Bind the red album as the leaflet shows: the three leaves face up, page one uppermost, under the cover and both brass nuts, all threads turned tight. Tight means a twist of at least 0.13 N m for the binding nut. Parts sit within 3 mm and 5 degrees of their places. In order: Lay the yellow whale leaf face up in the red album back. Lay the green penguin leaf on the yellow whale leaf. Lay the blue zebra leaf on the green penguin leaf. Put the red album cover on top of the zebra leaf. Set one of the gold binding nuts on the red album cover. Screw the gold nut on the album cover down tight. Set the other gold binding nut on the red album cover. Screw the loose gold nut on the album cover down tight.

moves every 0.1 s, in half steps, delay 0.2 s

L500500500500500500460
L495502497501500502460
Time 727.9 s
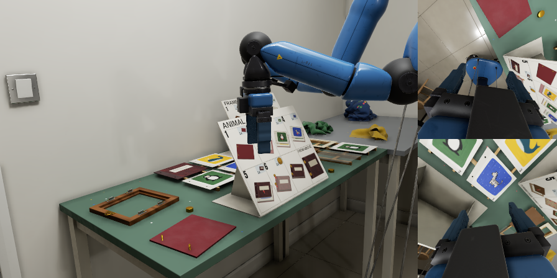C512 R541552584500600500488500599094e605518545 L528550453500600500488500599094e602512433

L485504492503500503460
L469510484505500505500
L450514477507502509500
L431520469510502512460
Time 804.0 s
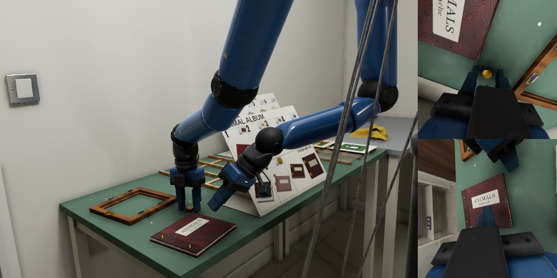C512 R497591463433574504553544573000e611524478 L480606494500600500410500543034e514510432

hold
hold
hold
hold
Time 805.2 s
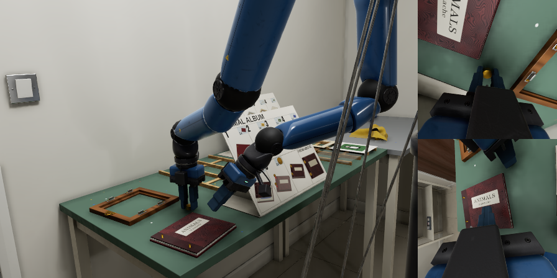C512 R497591463433574504553544573000e611524478 L479601492500600500409500541023e515512428

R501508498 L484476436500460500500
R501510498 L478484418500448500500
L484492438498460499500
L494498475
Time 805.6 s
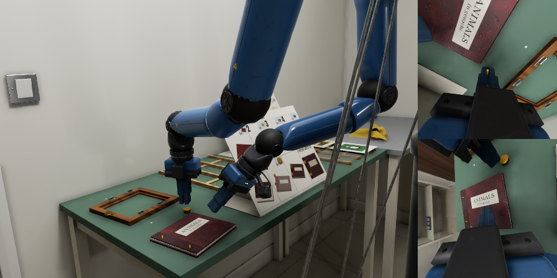C512 R497593463433574504553543573000e610524478 L476596482500600501402500518000e520519414

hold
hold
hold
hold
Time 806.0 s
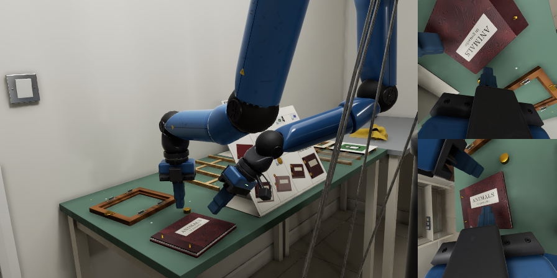C512 R497593463433574504553543573000e610524478 L475595476500600500400500505000e520519412

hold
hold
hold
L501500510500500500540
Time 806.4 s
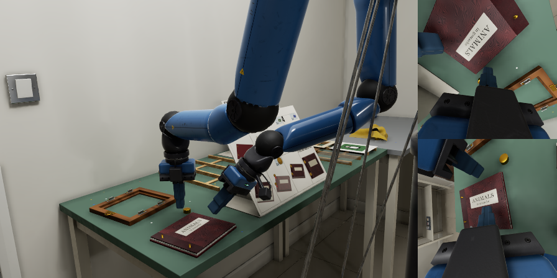C512 R497593463433574504553543573000e610524478 L475595476500600500400500505000e520519413

L503504521500498500540
L508506533500498500540
L509508543500498500540
L508510547500496500529
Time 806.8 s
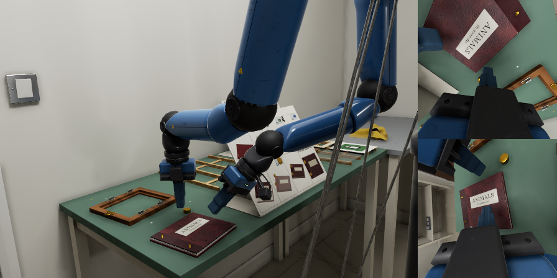C512 R497593463433574504553543573000e610524478 L476596479500600500400500505006e519518416

L509510546
L507506538502498501500
L506504525
L504502509
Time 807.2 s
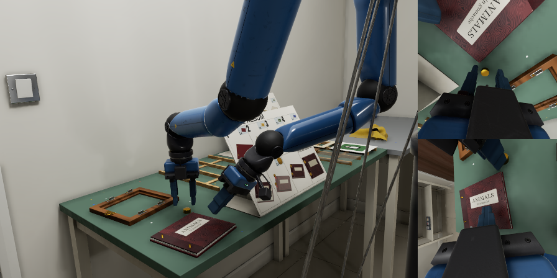C512 R497593463433574504553543573000e610524478 L478598490500600500400500502042e516514425

hold
L500498500
hold
L499500502
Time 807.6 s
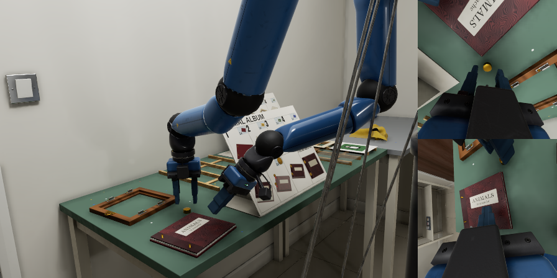C512 R497593463433574504553543573000e610524478 L478599491500600500400500502042e516513426

L499508502
L500518500
L501526498
L500530500
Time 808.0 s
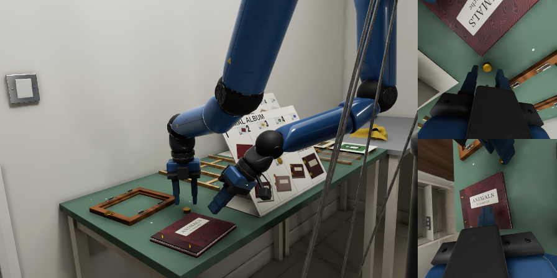C512 R497593463433574504553544573000e610524478 L478601492500600500400500502042e515513427

L500524500
L500514500
L500506500
hold
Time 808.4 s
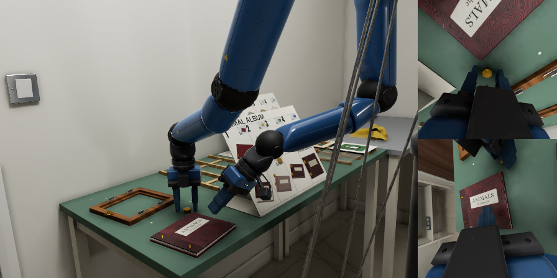C512 R497593463433574504553543573000e610524478 L478606492500600500400500502042e514511430

hold
L500500500500500500460
L500500500500500500460
L500500500500500500460
hold
L500498500500500500469
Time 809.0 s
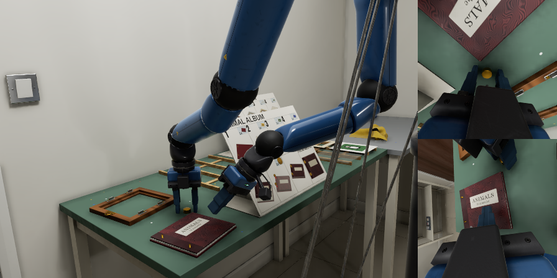C512 R497593463433574504553543573000e610524478 L478606492500600500400500502039e513510430

L500498500
hold
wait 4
L500494500
L500486500
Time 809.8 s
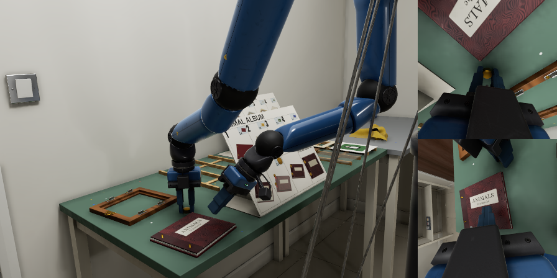C512 R497593463433574504553543573000e610524478 L478606492500600500400500502022e513510430

L500476496500498500500
L499470490500496500500
R500502500 L493468477500490500500
L489468460498484499500
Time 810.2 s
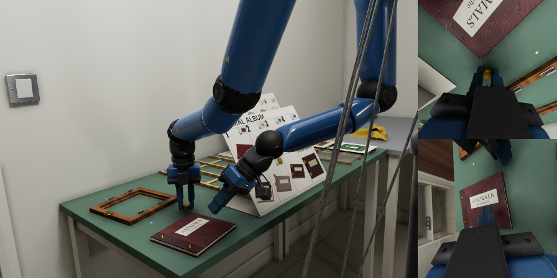C512 R497593463433574504553544573000e610524478 L478601491500600500400500501022e515513426

R500504500 L486474439498476499500
R501506498 L484482424500468500500
R501506498 L481490410500464500500
R500506500 L476492403500460500500
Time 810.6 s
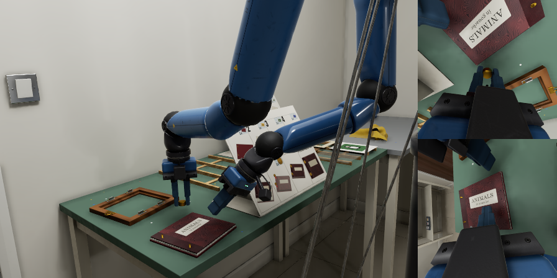C512 R497595463433574504553544573000e610524478 L474595476500600500402500479022e519519414

R500508500 L476494403500460500500
R500508500 L478496406497462501500
R500506500 L481496420497466501500
R500504500 L485496437498474499500
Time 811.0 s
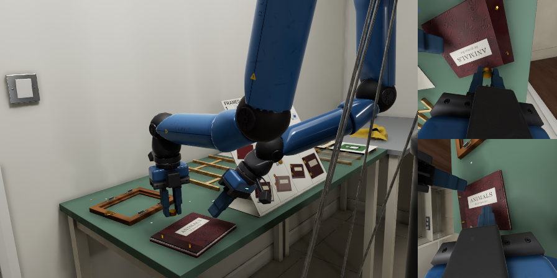C512 R497597463433574504553543573000e609524478 L469594455500600500413500452022e525523401

L490498456500482500500
R500502500 L493498474499488502500
L497500489
L500500496
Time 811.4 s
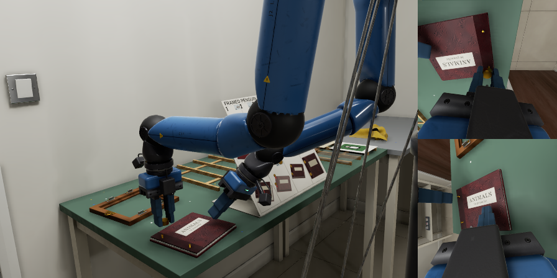C512 R497597463433574504553544573000e609524478 L467593446500600500419500441022e528523396

hold
hold
R502502501 L497506505
R502504501 L492516509
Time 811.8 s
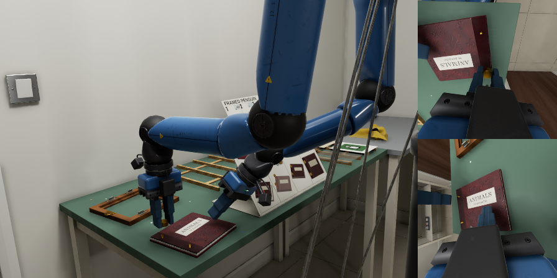C512 R497597463433574504553544573000e609524478 L467594446500600500419500441022e528524396

R500508500 L491524511
R500512500 L491528511
R501514498 L492524509
R503516499 L498516503
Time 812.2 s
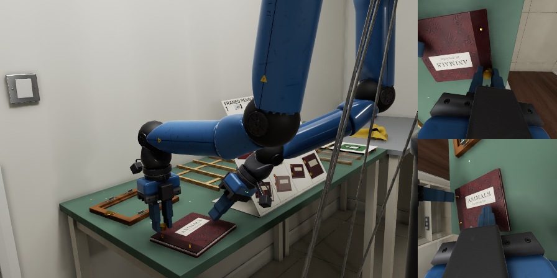C512 R497599463433574504553543573000e608524477 L465599448500600500419500441022e525523398

R504514500 L500512500
R504512500 L500510500
R504514500 L500508500
R507514500 L500506500
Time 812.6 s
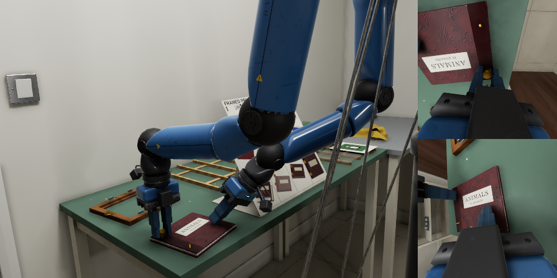C512 R497601463432574504552544573000e607524477 L465602449500600500419500441022e524523399

R507514500
hold
hold
L499502502500550500500
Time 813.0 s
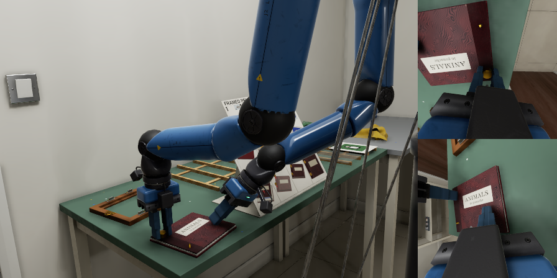C512 R497601463432573504552544573000e607524477 L465602449500600500419500441022e524523399

L499502502500598500500
L499502502500614500500
L500502500500618500500
L500502500500618500500
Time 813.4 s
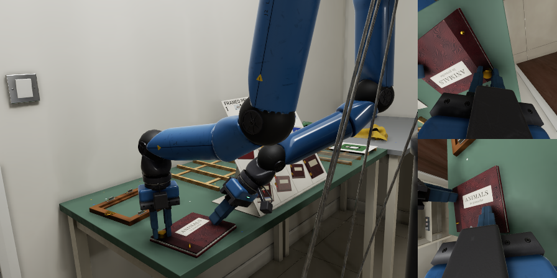C512 R497601463432573504552544573000e607524477 L465602449500600500400500495022e524523399

L500502500498618499500
L500502500498618499500
L500502500501616498500
L500502500501616498500
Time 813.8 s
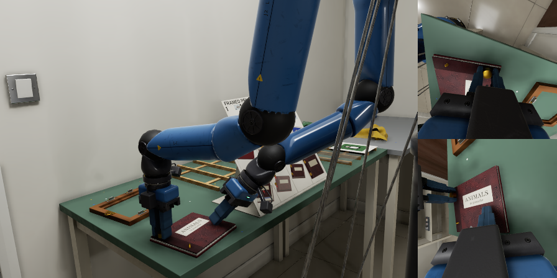C512 R497601463432573504552544573000e607524477 L465602449500600500443500582022e524523399

L500502500500618500500
L501502498500618500500
L501502498498618499500
L501502498498618499500
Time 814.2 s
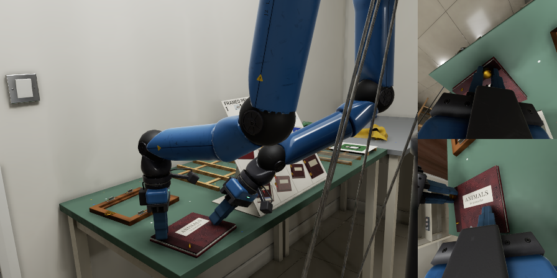C512 R497601463432573504552544573000e607524477 L465602449500600500528500596022e525523399

L501502498500616500500
L499502497500616500500
L499502497498616499500
L498502499498616499500
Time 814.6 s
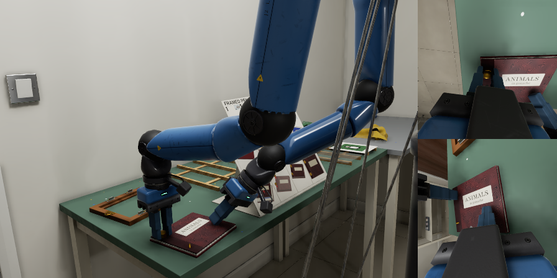C512 R497601463432573504552544573000e607524477 L465602449500600500593500538022e525523399

L498502499500616500500
L498502499500616500500
L498502499500616500500
L498502499500616500500
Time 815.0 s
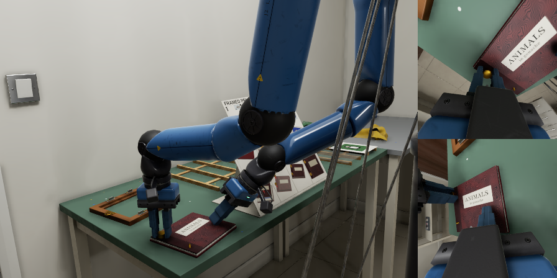C512 R497601463432573504552544573000e607524477 L465602449500600500588500452022e524523399

L498502499500616500500
L498502499500616500500
L498502499500616500500
L497502501500616500500
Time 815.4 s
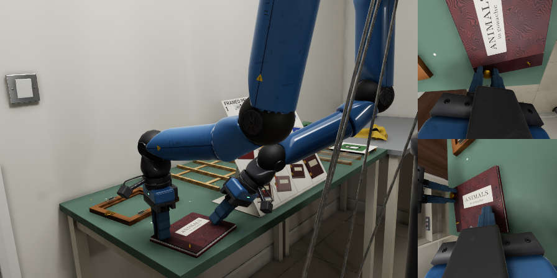C512 R498601463432573504552544573000e607524477 L465602449500600500517500402022e524523399

L497502501500608500510
L497502501500566500500
L497502501500522500500
hold
